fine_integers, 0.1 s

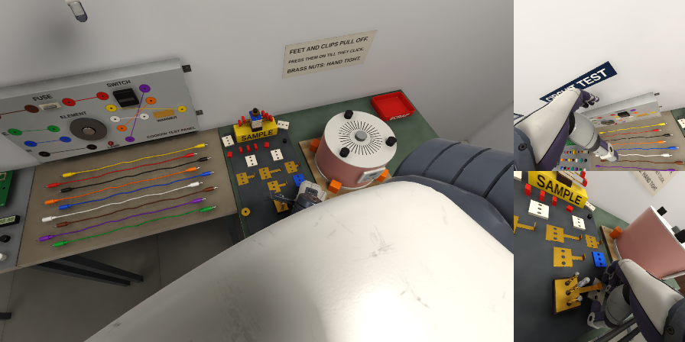R 275 -321 790, 0 0 -100, 56 -83 0, 25, tips 16 19 106, 16 75 107, 6 44 74, -10 40 66, -22 39 59. L 624 -35 1322, 0 0 -100, -100 0 0, 96, tips 15 12 123, 21 -106 124, 4 -106 125, -13 -107 122, -28 -104 102. Base. Head -34 60. Camera 105 -37 1521, 41 -28 -87, -56 -83 0
27493,-32063,78983,-30000,-9251,-12,2512,1633,1898,10616,1636,7466,10715,614,4355,7401,-989,4015,6580,-2177,3899,5913,62391,-3515,132164,22224,-22203,-8,9600,1510,1198,12309,2107,-10567,12423,400,-10621,12529,-1252,-10688,12155,-2813,-10439,10221,0,0,0,-5943,10521

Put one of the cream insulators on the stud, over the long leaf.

27488,-32058,78804,-30002,-9250,-18,2559,1618,1865,10658,1625,7450,10708,615,4368,7380,-992,4020,6537,-2135,3912,5896,62385,-3522,132164,22222,-22204,-7,9600,1510,1198,12309,2107,-10567,12423,400,-10621,12529,-1252,-10688,12155,-2813,-10439,10221,0,4,-1,-5962,10503
